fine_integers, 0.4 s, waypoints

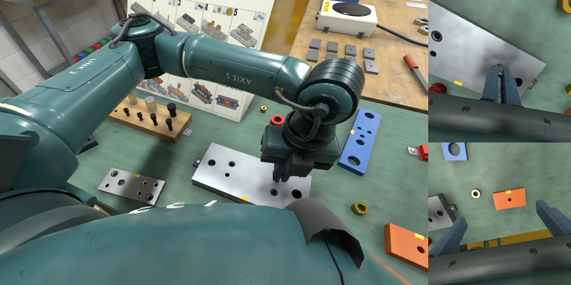R 346 -261 181, 1 0 -100, 0 -100 0, 110. L 329 -16 56, 1 1 -100, 26 -96 -1, 6. Base. Head 24 52. Camera 98 31 410, 56 25 -79, 41 -91 0
34611,-26099,18070,31388,16,81,11000,32880,-1574,5632,-31061,-4175,-175,632,0,0,0,4198,9091

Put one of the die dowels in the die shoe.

34616,-26101,18063,31389,15,79,11000,32881,-1574,5532,-31063,-4177,-165,1832,-18,-15,0,4198,9088
